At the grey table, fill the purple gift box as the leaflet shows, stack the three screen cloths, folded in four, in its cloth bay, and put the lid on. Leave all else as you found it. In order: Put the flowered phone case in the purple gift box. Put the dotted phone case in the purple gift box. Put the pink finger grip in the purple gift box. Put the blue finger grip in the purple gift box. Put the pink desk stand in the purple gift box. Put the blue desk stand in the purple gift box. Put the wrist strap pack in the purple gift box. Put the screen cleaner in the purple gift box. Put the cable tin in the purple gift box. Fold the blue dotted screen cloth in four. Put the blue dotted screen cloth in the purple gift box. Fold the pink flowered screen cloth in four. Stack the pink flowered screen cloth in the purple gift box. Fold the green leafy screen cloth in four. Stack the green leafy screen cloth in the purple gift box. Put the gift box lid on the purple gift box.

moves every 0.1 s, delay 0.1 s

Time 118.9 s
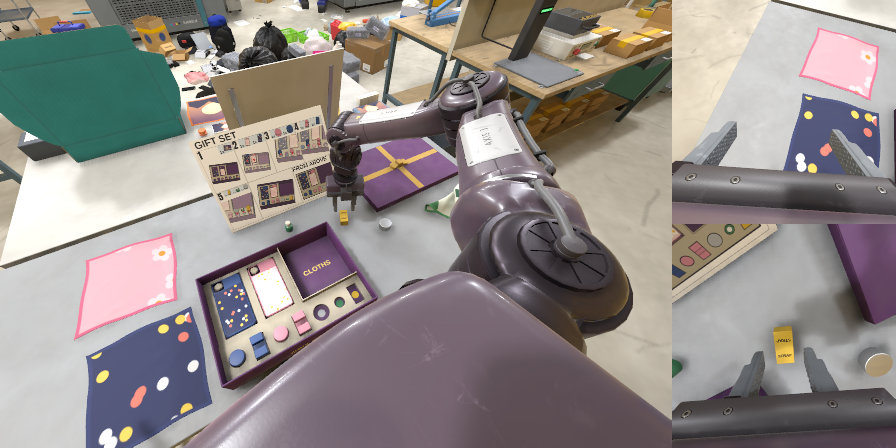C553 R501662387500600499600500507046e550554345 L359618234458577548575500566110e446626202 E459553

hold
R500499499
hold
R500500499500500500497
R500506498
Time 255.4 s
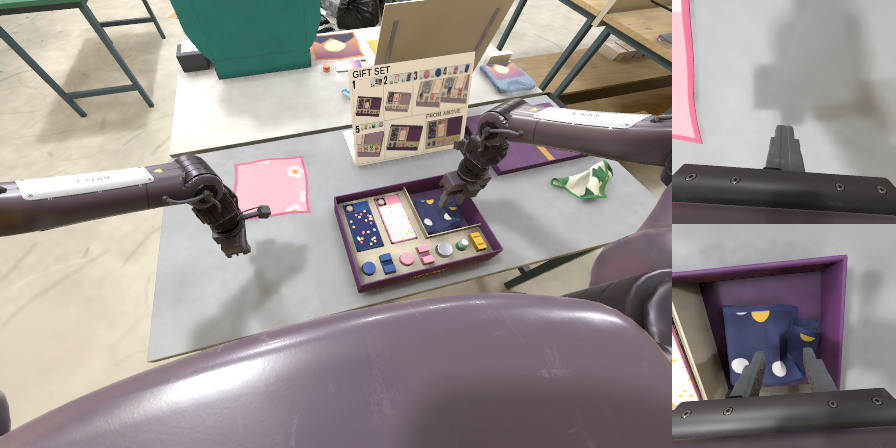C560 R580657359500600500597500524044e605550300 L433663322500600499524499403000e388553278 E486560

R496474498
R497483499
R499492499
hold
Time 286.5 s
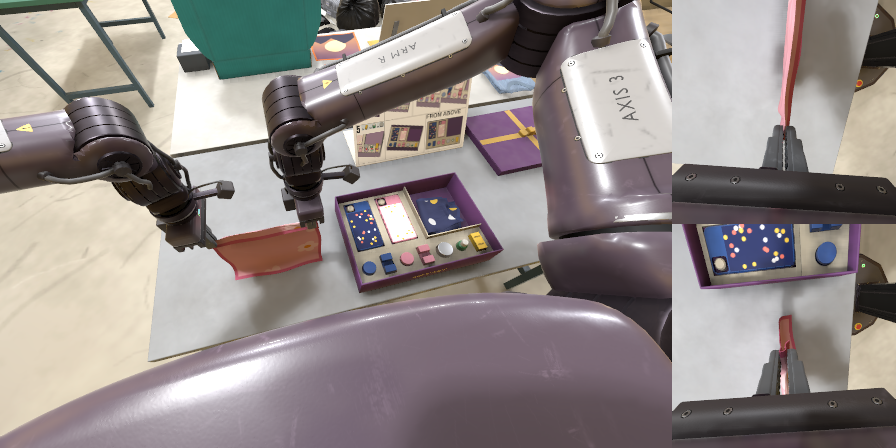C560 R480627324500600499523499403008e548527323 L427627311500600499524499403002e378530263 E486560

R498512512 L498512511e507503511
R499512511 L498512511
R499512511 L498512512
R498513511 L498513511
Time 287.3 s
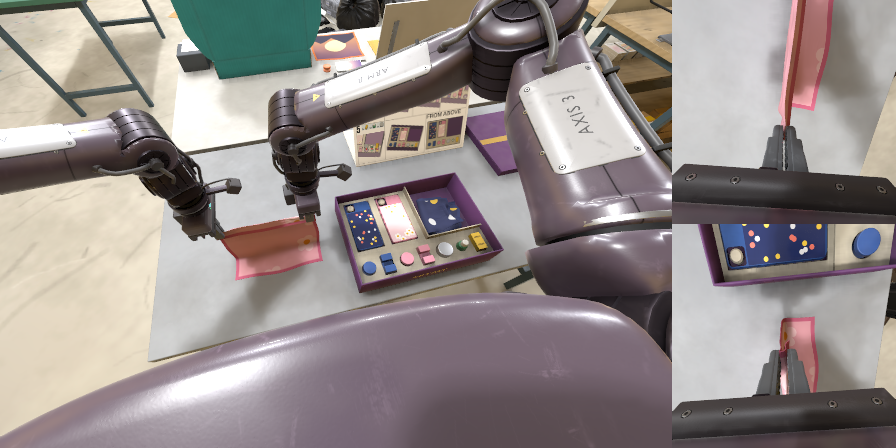C560 R478638334500600499523499403008e543534325 L424638321500600499524499403002e383535271 E486560

R498512511 L498512512
R498512512 L498511512
R498512511 L498512511
R498511511 L498512511
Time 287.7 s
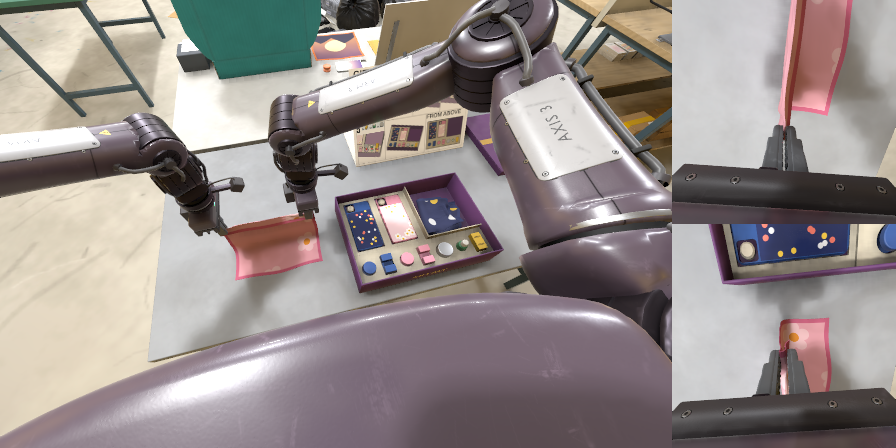C560 R476644340500600499523499403008e539538325 L423644327500600499524499403002e386538275 E486560

R499511510 L498511510
R499509508 L498509509
R500506506 L499506506
R500505504 L499504504
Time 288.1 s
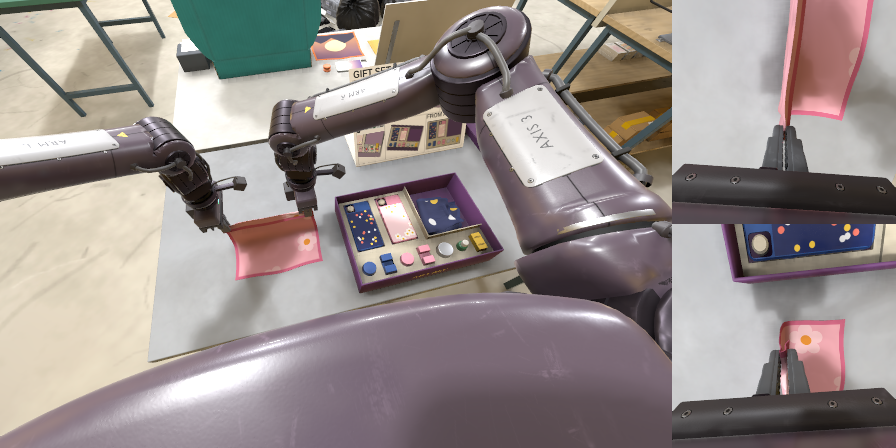C560 R475649345500600499523499403008e536542325 L422650332500600499524499403002e389541278 E486560

R500502502
L501500500
hold
L501499499
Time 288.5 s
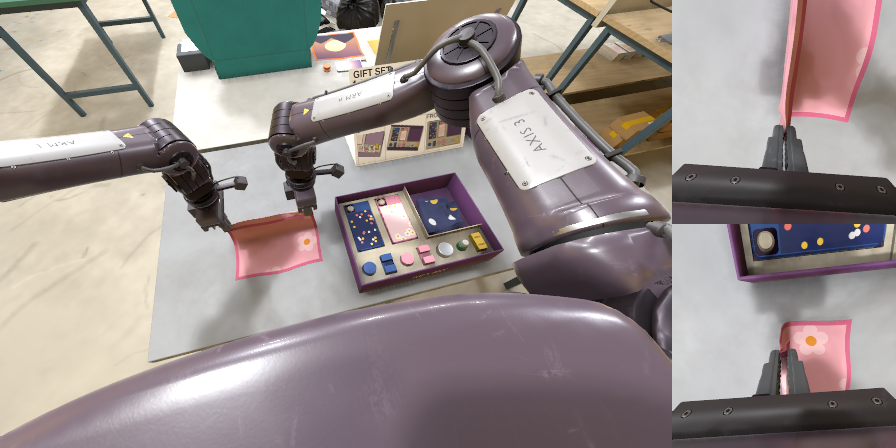C560 R475651347500600500523500403008e535543325 L421652334500600500524499403002e389542279 E486560

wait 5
R501502500 L501502500
R501506501 L500506501
R500509501 L500509501
R501509500 L501509500e505504505
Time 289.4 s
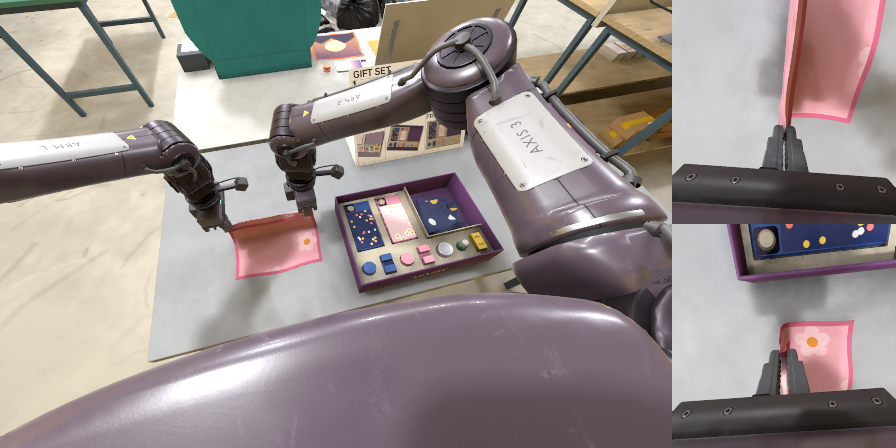C560 R474653348500600500523499403008e535544325 L421654334500600499524499403002e390543279 E486560

R502508496 L502508496e503502503
R503507492 L503506491
R504505488 L503505488
R504504486e501500501 L504504487
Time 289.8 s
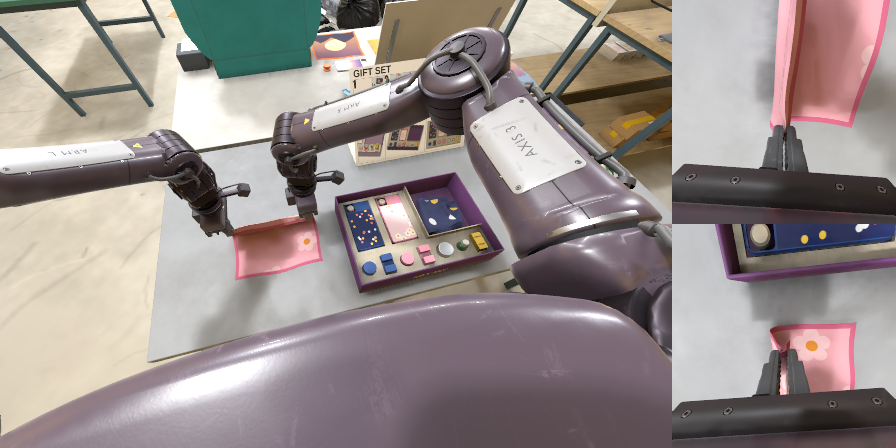C560 R475656346500600500523499403008e535546325 L421657333500600500524499403002e390544279 E486560

R504505486 L504505486
R504506487 L504506486
R505507487 L504506487
R504506488 L504505487
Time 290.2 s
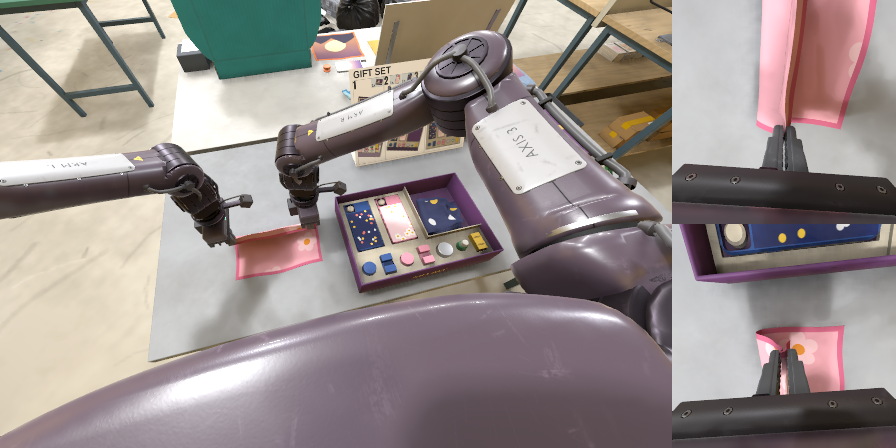C560 R476660340500600500523500403008e536547325 L423660327500600500524500403002e388546278 E486560

R504506487 L504506487
R504506487 L504506487
R504506487 L503506487
R504507488 L503507488e497510498
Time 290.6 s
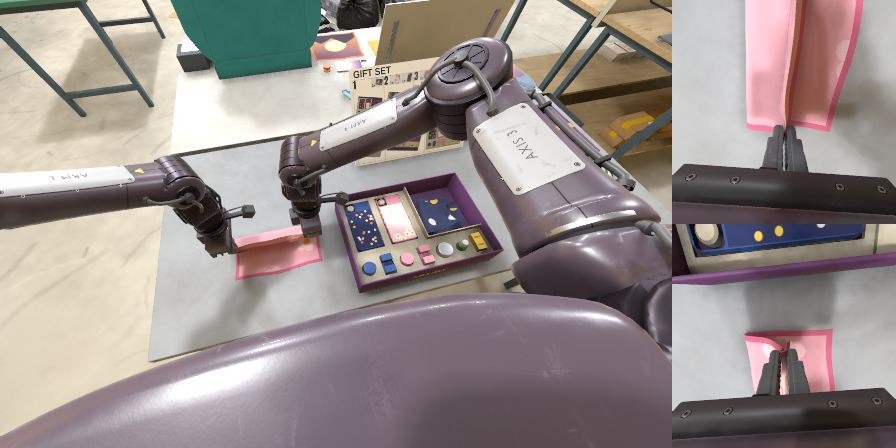C560 R478663335500600500523500403008e537549325 L424663322500600500524500403002e387547277 E486560

R503507490 L503507489e497512497
R503506491 L503506491e499510499
R503505493 L502505493e500505500
R503504495 L502503496e501504501
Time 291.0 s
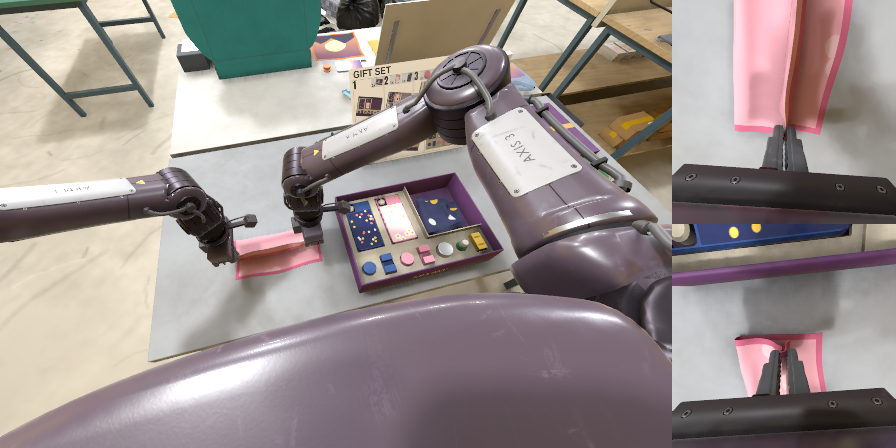C560 R479666331500600500523500403008e538551326 L425666317500600499524499403002e385551275 E486560

R502501497 L502501497e502503502
Le502502502
hold
hold
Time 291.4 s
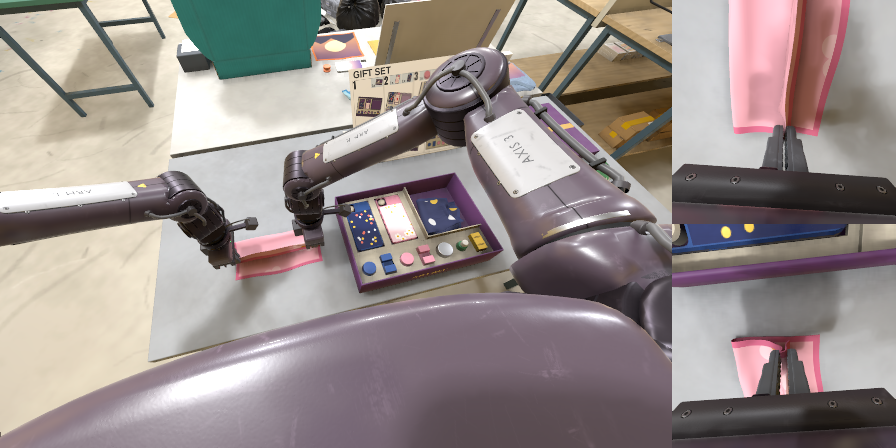C560 R479667330500600500523500403008e538552326 L425667317500600499524499403002e385552274 E486560

hold
hold
L500498500
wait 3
R501500499500499500540 L501499499500500500540
R501500499500499500540 L501499499500500500540
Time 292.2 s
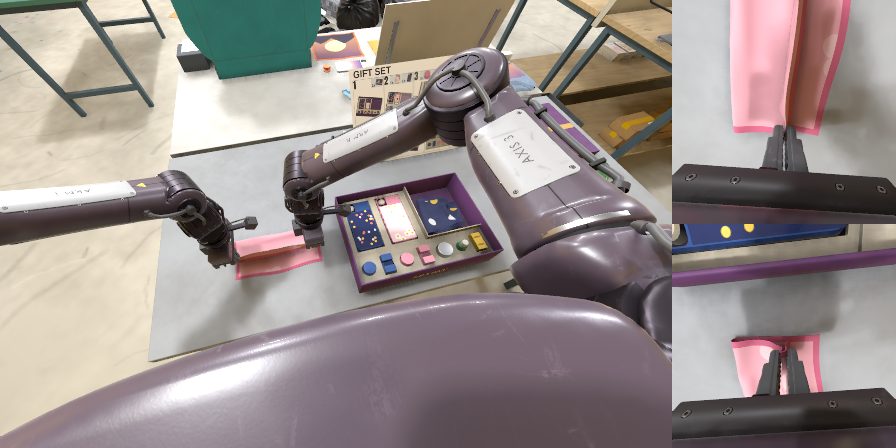C560 R479667330500600500523500403008e538552326 L425667317500600500524499403002e385552274 E486560

R501499499500500500540 L501499499500500500540
R501499499500501500540 L501499499500500501540
R501499499501500500540 L501499499500500501540
R501499499501500500539 L502499499500500500529
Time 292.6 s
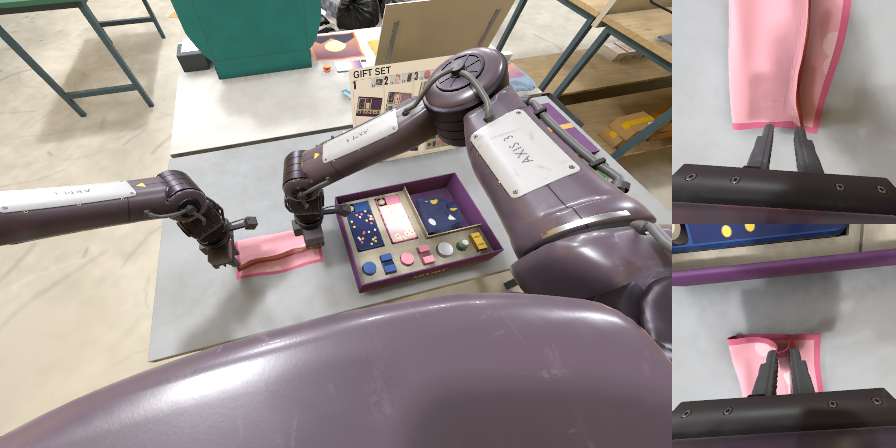C560 R479667330500600499524499403021e538552326 L425667317500600499524499403031e385551275 E486560

hold
L501500499
hold
hold
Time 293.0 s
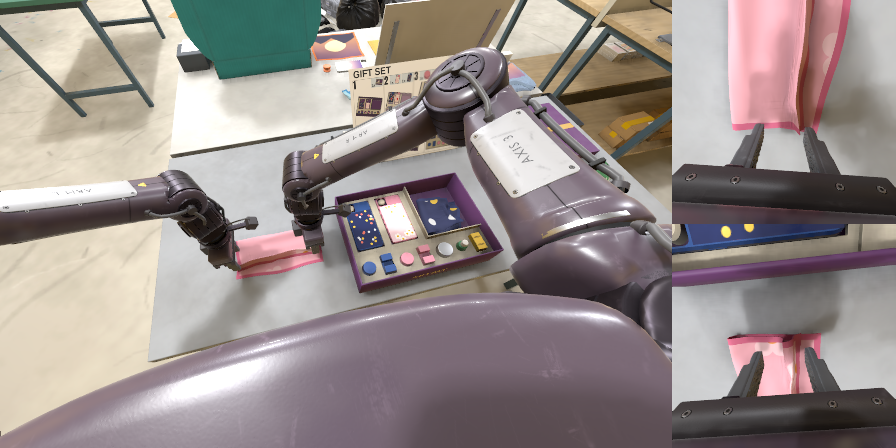C560 R479667330500600500524500403048e538552326 L425667317500600499524499403053e385552275 E486560

hold
hold
R501500498
R502500497 L501499498
R502499496 L502498496
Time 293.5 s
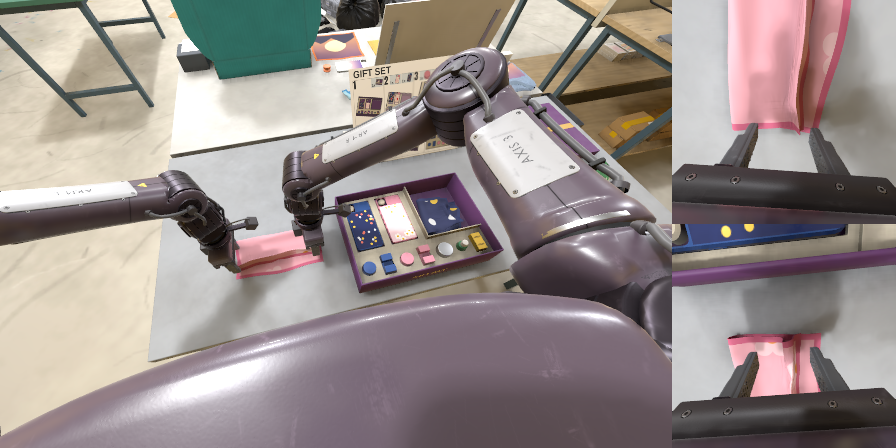C560 R479667330500600500524500403060e538552325 L425667317500600499524499403060e385552275 E486560

R502498495 L502498494
R502498494 L502498494
R503498494 L502497494
R502496494 L502496494
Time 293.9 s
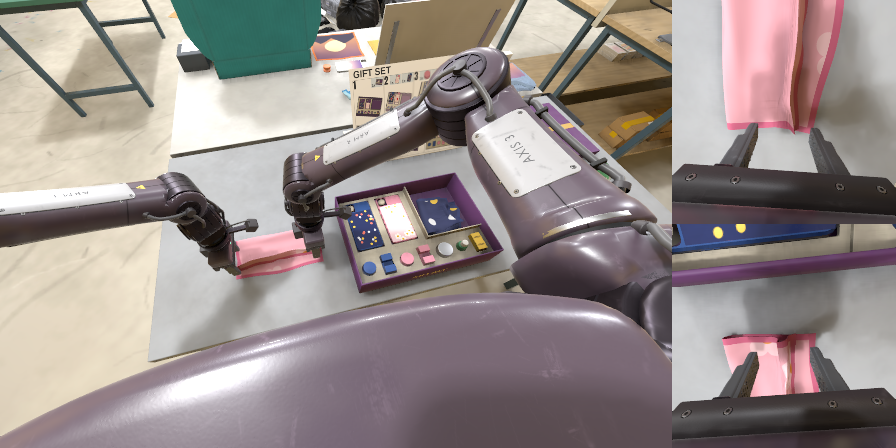C560 R479666328500600500524500403060e538552326 L426667315500600499524499403060e384551274 E486560

R502493495 L502494495
R502490497 L501490496
R501486498e501490501 L501486498
R501485498e501490500 L501485499
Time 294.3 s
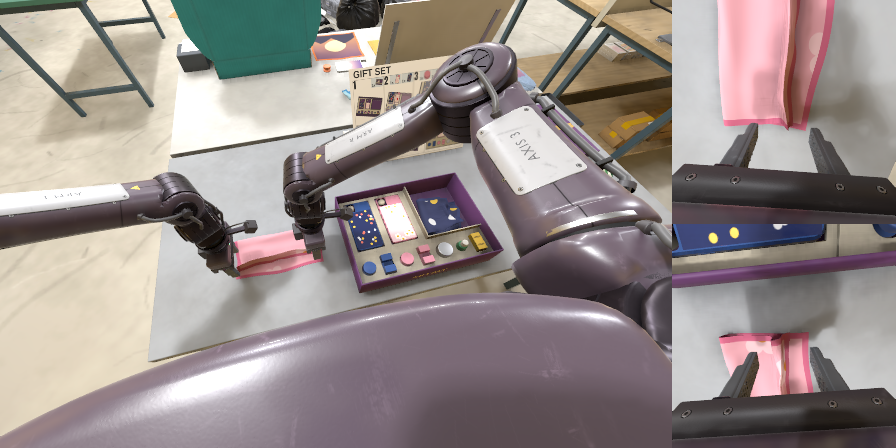C560 R480664326500600500524500403060e540550326 L426664313500600499524499403060e383550272 E486560

R501487499e501491500 L501486499
R501491500 L501490499
hold
hold
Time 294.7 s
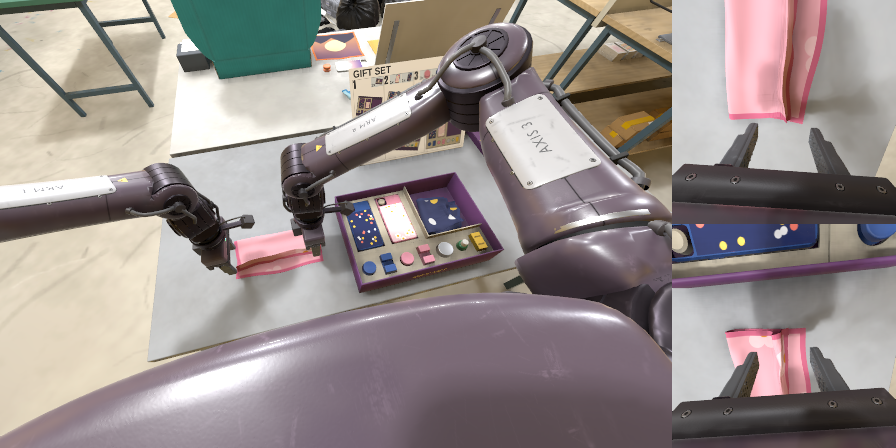C560 R480658326500600500524500403060e540545326 L426658313500600499524499403060e381547271 E486560

R501499499
hold
hold
R501502500500500500496 L501502500500500500496
R501505502500500500488 L501505501500500500488
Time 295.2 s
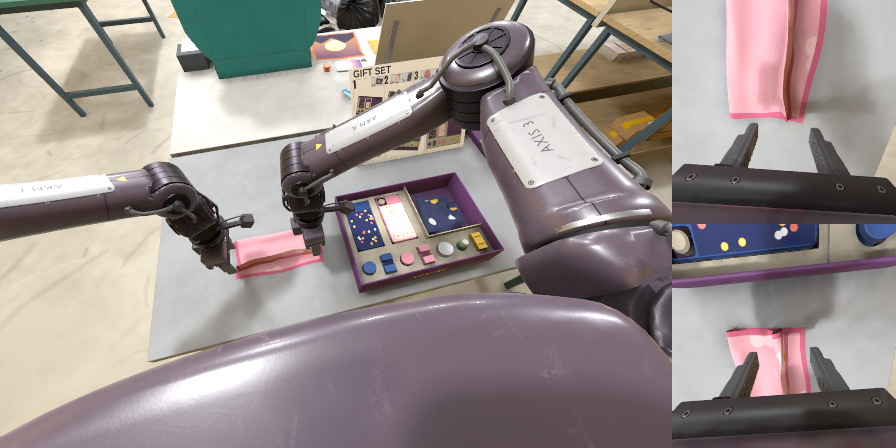C560 R480658326500600500524500403060e540545326 L426658313500600499524499403060e382547271 E486560

R500508503 L500508501
R500510504500500500480 L500510502500500500481
R501510504 L500510502
R501510505500500501492 L499510502501500500487
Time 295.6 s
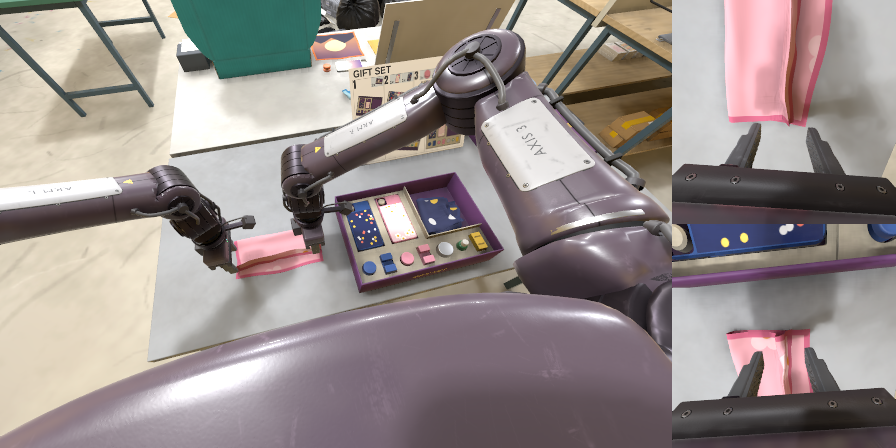C560 R479660327500600500524500403048e539548326 L426661314500600499524499403053e382549272 E486560

R500510505 L500510502
R501510504500500500497 L500510502500500501497
R501507503 L500508501
R500504501 L500505500
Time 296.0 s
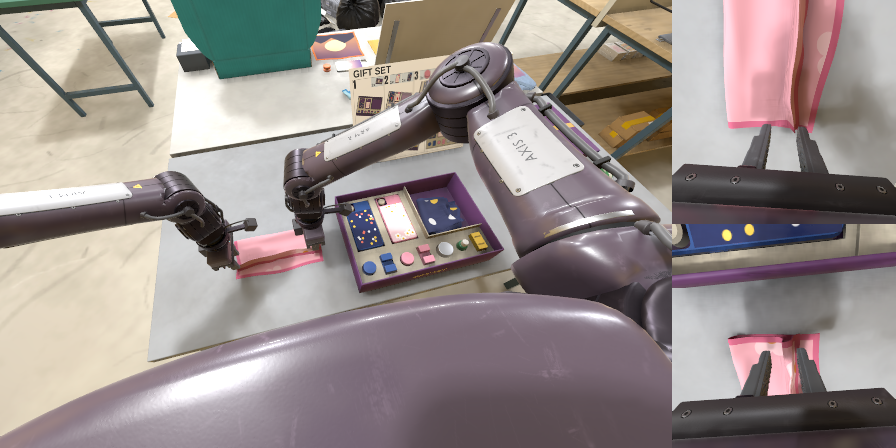C560 R479665330500600500524500403030e538551326 L426666315500600500524500403030e384552274 E486560

R500502500
hold
L501499499
hold
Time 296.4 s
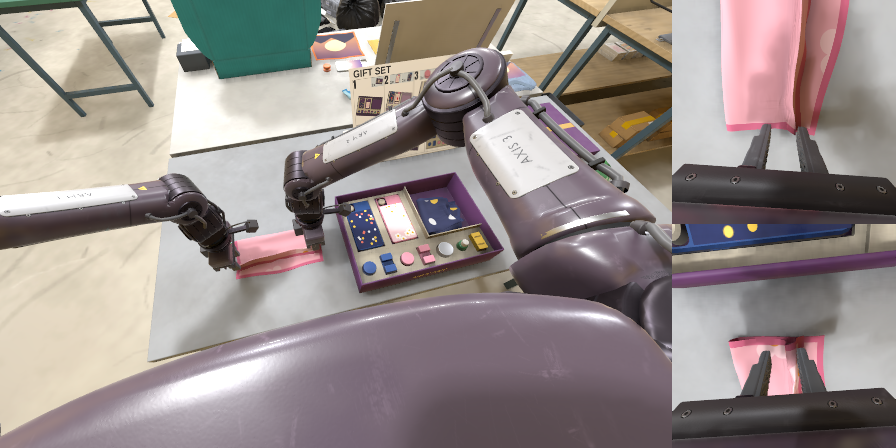C560 R479667331500600500524500403030e538552325 L425668315500600499524499403030e384553274 E486560

hold
R501500499 L501500499
R501504499 L501504499
R501506499 L501508499
R501505499 L501509499
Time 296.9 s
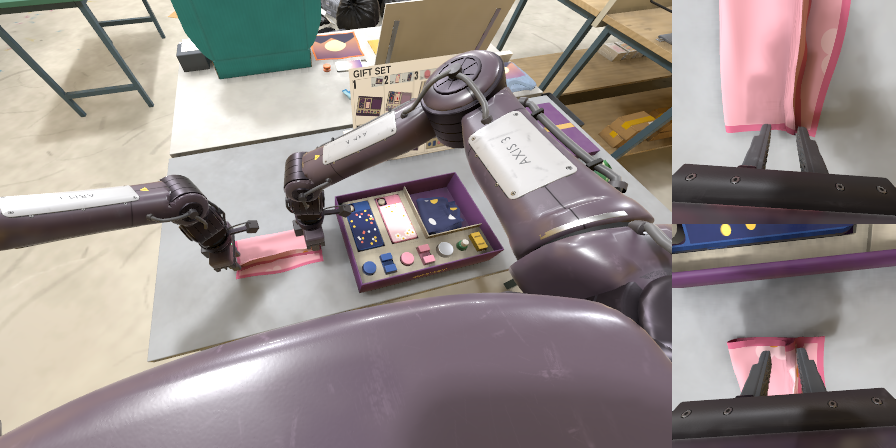C560 R479669330500600500524500403030e538552325 L425669316500600499524499403030e384553274 E486560

R501503499 L501506499
R502502499
R502501499 L501500499
R501501499
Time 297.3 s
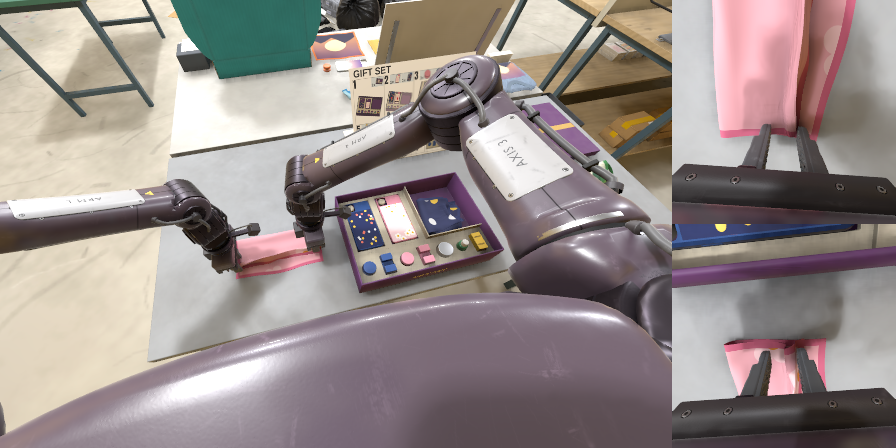C560 R479670330500600500524500403030e537554325 L426672315500600499524499403030e385555275 E486560

hold
R501500499 L501500499
hold
R501500499 L501500499
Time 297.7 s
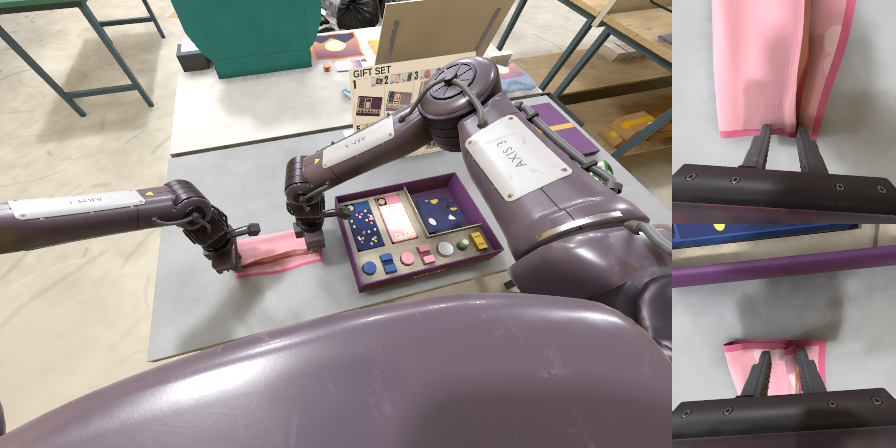C560 R479671330500600500524500403030e537554325 L426672315500600499524499403030e385555275 E486560

R501501499500500500505 L501500499500500500504
hold
L501500499
L501501499
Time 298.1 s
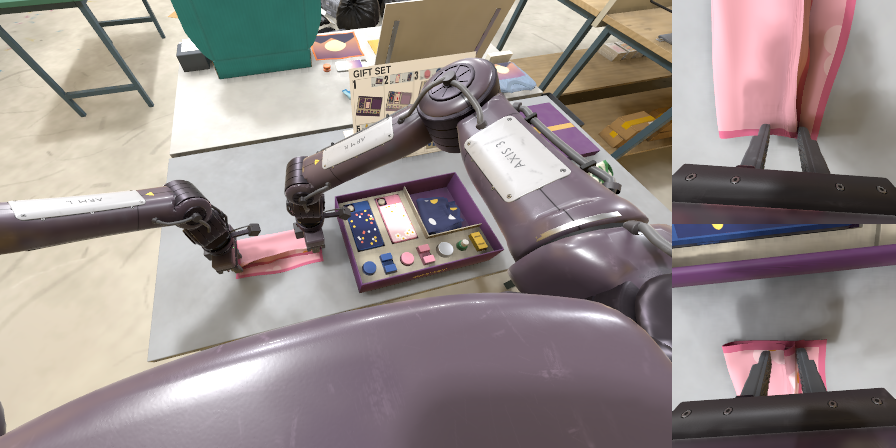C560 R479671330500600500524500403030e537554325 L426672315500600499524499403032e385555275 E486560

R501500500
hold
hold
R501500499
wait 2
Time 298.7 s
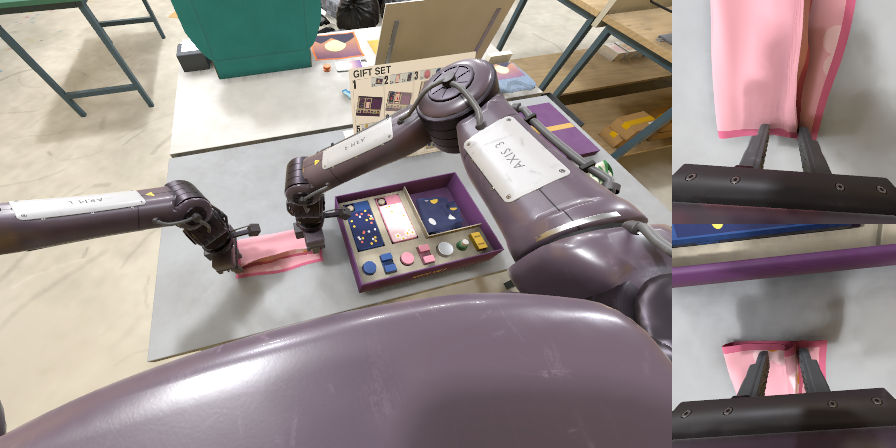C560 R479671330500600500524500403035e537555325 L426672315500600499524500403034e385555275 E486560

R501500500
hold
R501500499
R501500499
hold
R501500499
hold
R501500500
R501500500
hold
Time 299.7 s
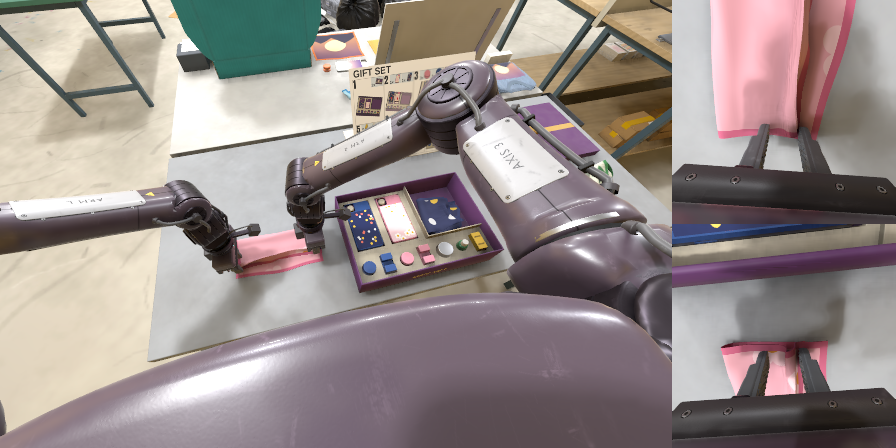C560 R479672331500600500524500403035e537555325 L426672315500600499524500403034e385555275 E486560

R501500499
hold
R501500499
R501501499
hold
hold
hold
R501500499
hold
hold
hold
hold
hold
hold
hold
R501501500
hold
R501500499
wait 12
R501500499500500500504 L500500499500500500503
R501499499 L500499499
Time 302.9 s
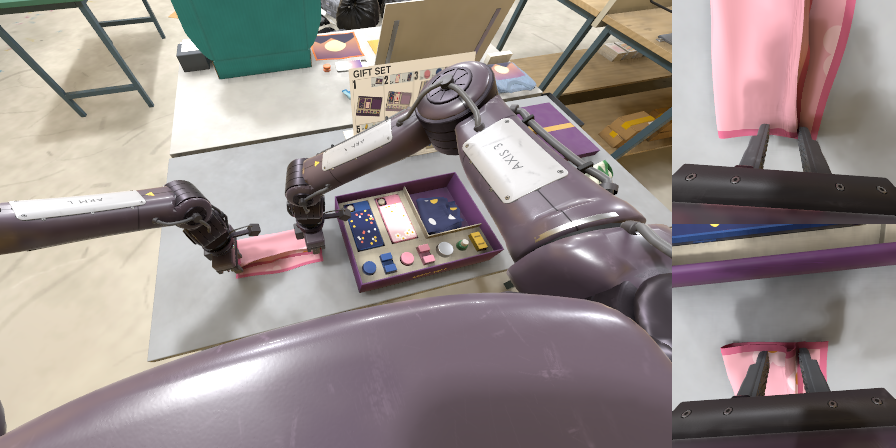C560 R479672331500600500524500403035e536555325 L426672315500600499524500403034e385555275 E486560

R502498498500500500508 L501499498500500500507
R502499497 L501499497
R502500497500500500504 L501500497500500500503
R502500496 L501501497
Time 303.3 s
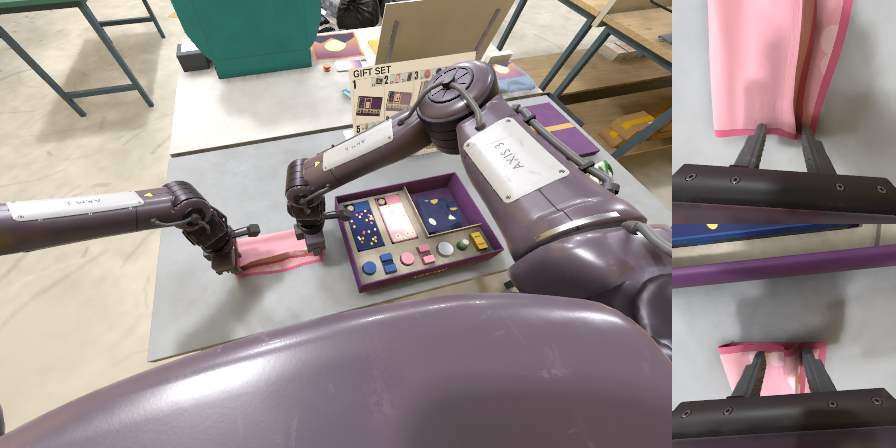C560 R479672330501600500524500403043e537555325 L426672315500600499524500403041e385555274 E486560

R502500497500500501505 L501500497500500500504
R502501497 L501501496
R502501497500500500504 L500501497500500500504
R502501497 L500501496
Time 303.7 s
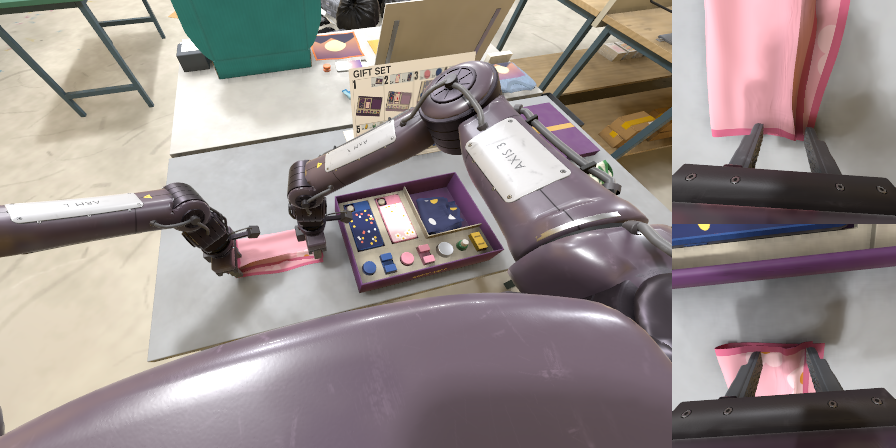C560 R480672329500600500524500403055e538555325 L426672314500600500524500403052e384556274 E486560

R502501497500500500504 L500502497500500500503
R503501496 L500501496
R503502496 L500501496
L500502496
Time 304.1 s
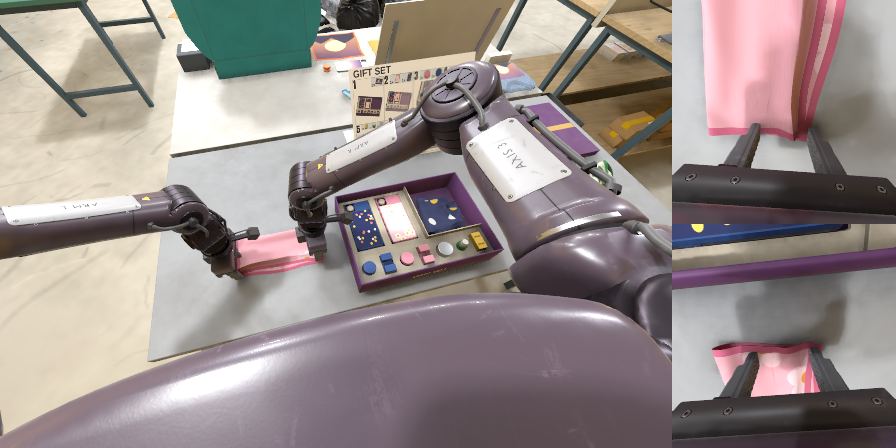C560 R480672328500600500524500403060e538555326 L426673313501600500524500403055e384556273 E486560

R503501496 L500502496
hold
L500501497
hold
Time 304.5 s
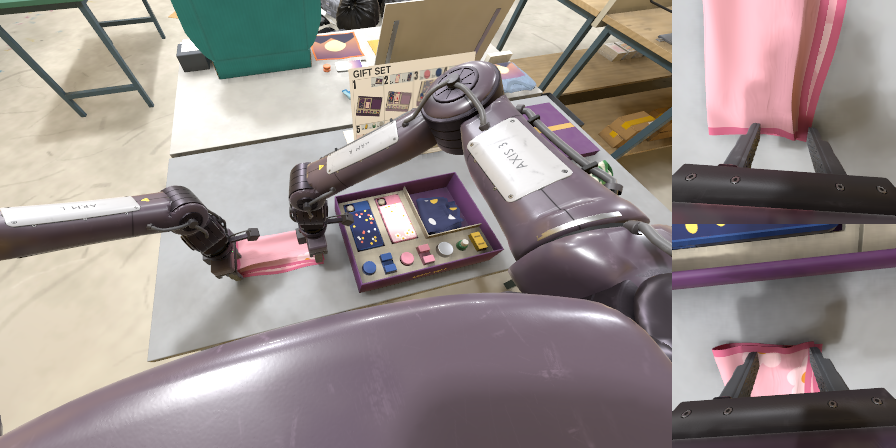C560 R480672327500600500524500403060e538555326 L426673313501600501524500403055e383556273 E486560

R502502499
L499501498499500501500
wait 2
R502493499 L500493498
R502485499500500499500 L500484498
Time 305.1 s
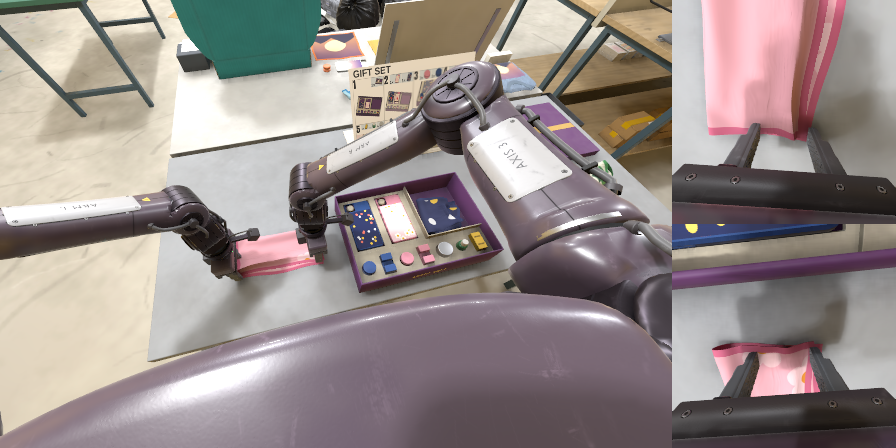C560 R480672327499600500524500403060e538555326 L426672313500600500524500403055e383556273 E486560

R501480500 L501479500
R501480499 L501481499
R501488499 L501488499
hold
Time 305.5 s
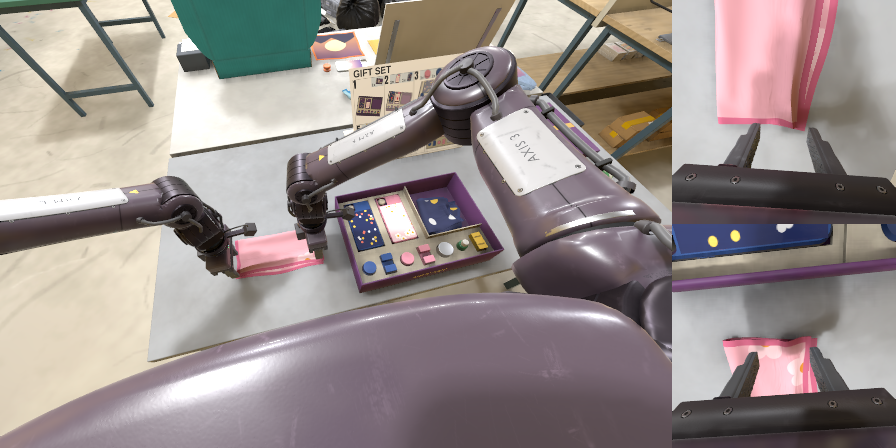C560 R481665327500600500524500403060e541551326 L426665312500600500524500403055e382552271 E486560

hold
hold
R501499499
hold
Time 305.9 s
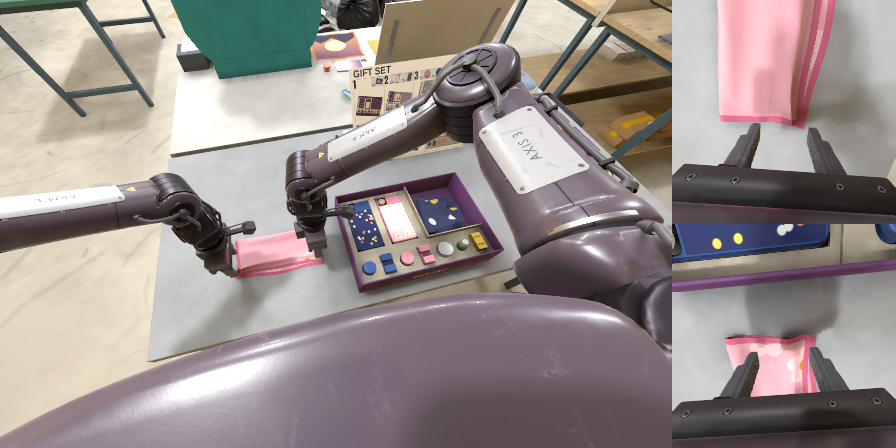C560 R481664327500600500524500403060e541551326 L426664312500600500524500403055e382551271 E486560

R501499499500498500500
R500500500500494500500
R499500500500490500503
R499500501500486500500
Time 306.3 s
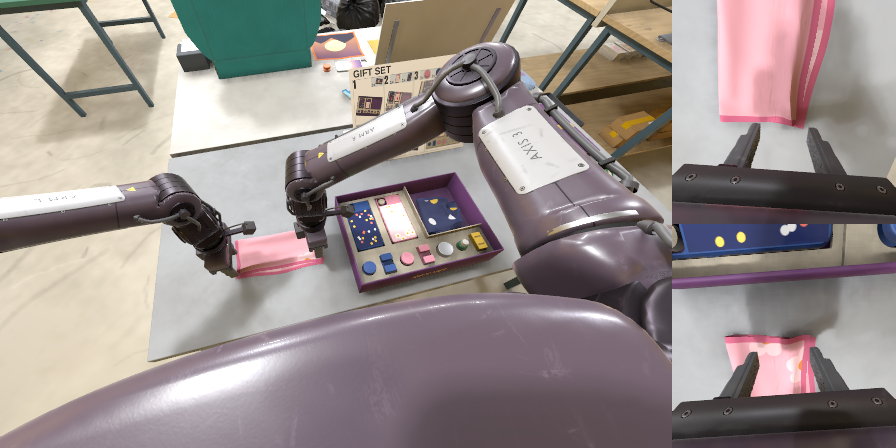C560 R481664327501600500528500404060e540550326 L426664312500600500524500403055e382551271 E486560

R500500501500484500500e492494500
R500500501500483500500
R499500501500483500500
R499500501500483501500
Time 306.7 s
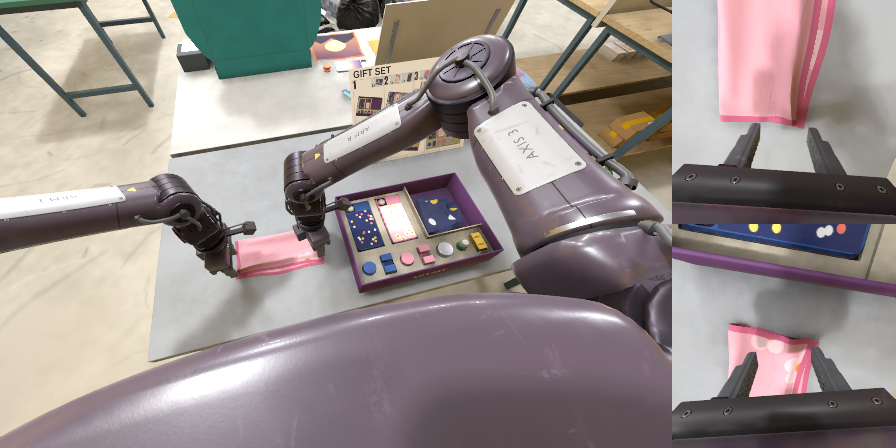C560 R480665328501600500547499412063e538548325 L426665312500600499524500403055e382552271 E486560

R499499501500483500500
R500500501500482500500 L501499499
R499500501500482500503
R499500501500483500500e497501500
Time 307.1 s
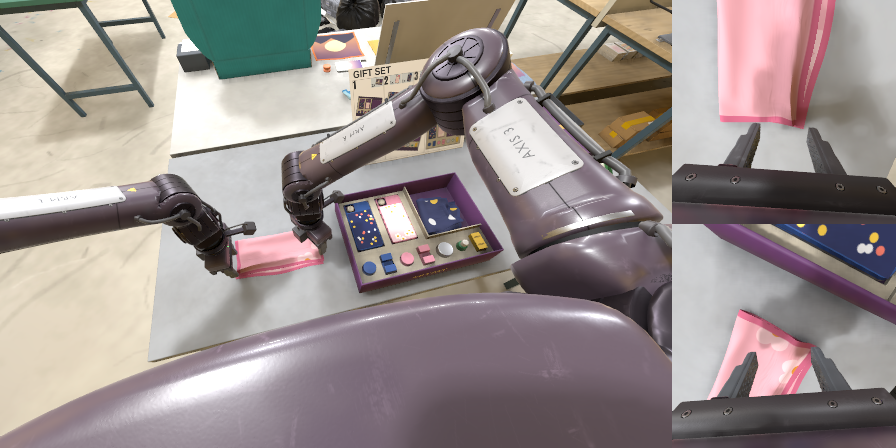C560 R479665328501600500568499427063e535546325 L426665312500600499524500403055e382552271 E486560

R499500501500483500504
R500500501500483501500e500503500
R500500501500483501500
R500501501500483500500e498504500
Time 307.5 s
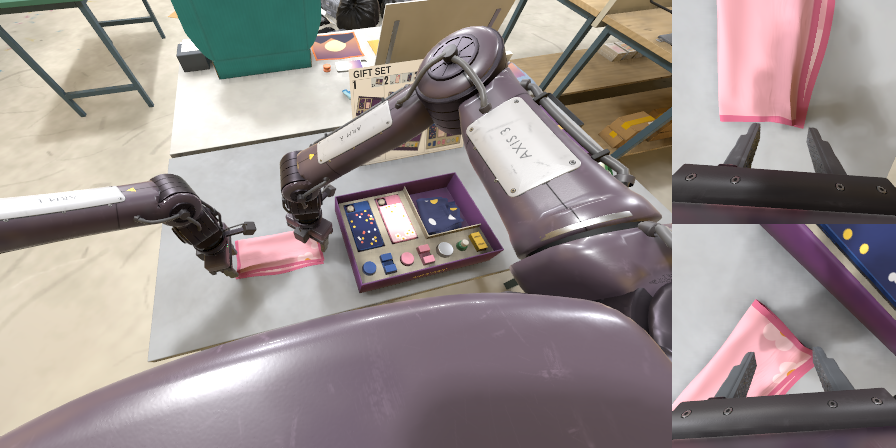C560 R478665329501600500587499451067e535546325 L426665312500600500524500403055e382552271 E486560

R499501501500483500500
R499502500500483500500e497504500
R499503501500482501503
R500504501500482501500e499505500
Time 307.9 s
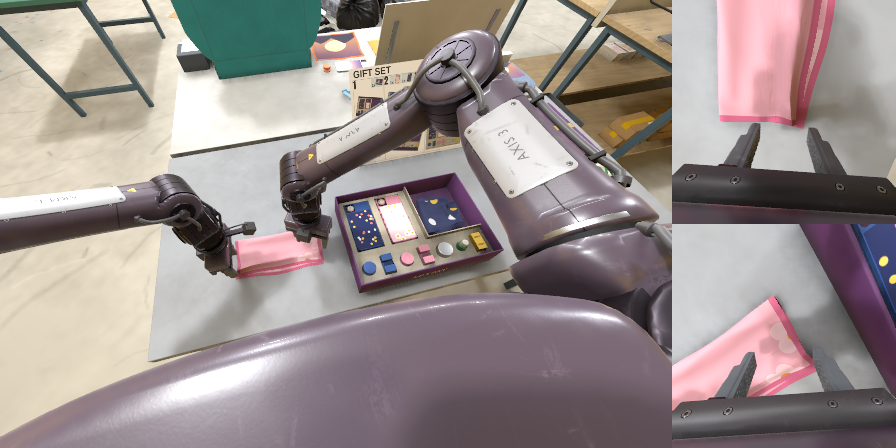C560 R478666330501600500597499476067e534547325 L426665312500600500524500403055e382552271 E486560

R500503501500483501504e499505500
R500504500500483501500e499506500
R499504501500484501505e500509500
R500505500500486501500e502510500
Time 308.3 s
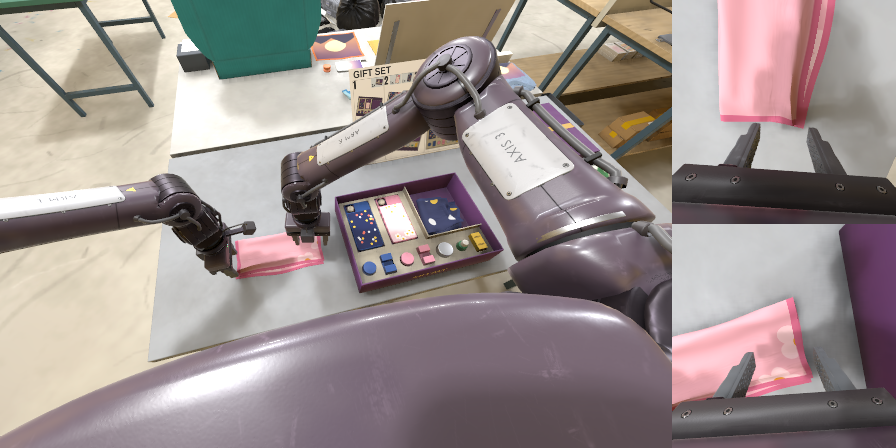C560 R477668331499600500600501503071e534549325 L426665312500600500524500403055e382552271 E486560

R500503500500488501500e501507500
R500502500500491501500
R501501500500494501500
R501500500
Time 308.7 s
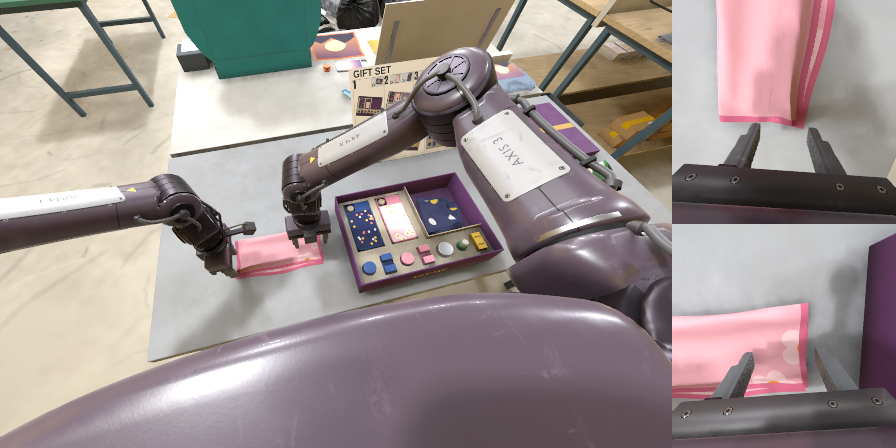C560 R476670331499600499598502522072e534551325 L426664312500600499524500403055e382551271 E486560

hold
hold
R501500499
R501503499
R501505499
